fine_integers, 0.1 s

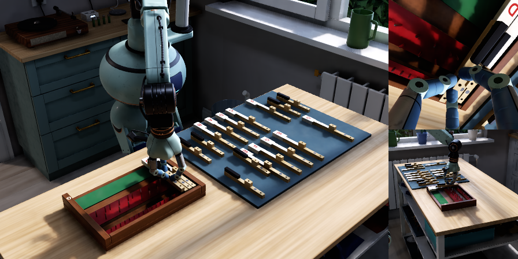R 506 -346 75, -7 9 -99, 0 100 9, 10, tips 0 -3 144, 17 7 146, -16 7 146. Base. Camera 1322 -957 837, -64 56 -52, 66 75 -1
50631,-34559,7475,123,-30656,-1364,1001,0,-255,14391,1704,736,14585,-1637,726,14597,0,0,0

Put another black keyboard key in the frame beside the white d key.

50628,-34558,7066,120,-30656,-1363,0,0,-200,14392,808,598,14283,-786,601,14274,-2,5,0
